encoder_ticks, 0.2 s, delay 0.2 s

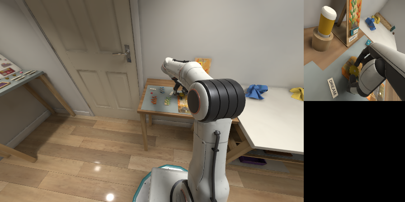R joints -13 22 86 -66 91 75, 665 4 14, 0 -1 -100, 21 -98 1, 19, tips 24 38 155, 24 93 157, 9 63 91, -14 60 82, -31 58 74. Torso joints 247. Base. Camera 23 167 536, 72 9 -69, 12 -99 0
1897,2300,3032,1302,3080,2907,19,24,38,155,24,93,157,9,63,91,-14,60,82,-31,58,74,247,0,0,2048

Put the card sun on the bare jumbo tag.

1899,2303,3053,1311,3049,2928,4,24,41,153,24,91,156,9,63,92,-14,61,82,-30,58,74,247,0,0,2048
